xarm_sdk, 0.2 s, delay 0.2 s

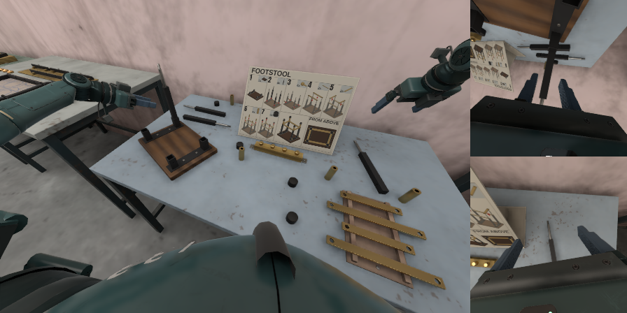R 670 -424 218, 50 -5 -86, 6 -99 10, 110. L 636 454 177, 68 -50 -54, 59 81 0, 42. Base. Head 10 46. Camera 108 14 484, 68 12 -72, 17 -98 0
right.set_servo_cartesian([670.4, -424.0, 217.6, 173.5, -29.6, 6.7])
right.set_gripper_position(850)
left.set_servo_cartesian([636.3, 454.0, 177.1, -179.6, 57.5, 144.5])
left.set_gripper_position(328)
base.move(0.0, 0.0, 0.0)
head.move(10.1, 45.9)

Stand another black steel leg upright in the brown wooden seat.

right.set_servo_cartesian([646.4, -431.9, 226.9, 178.2, -21.1, 2.2])
left.set_servo_cartesian([636.5, 454.0, 176.6, -179.5, 57.5, 144.5])
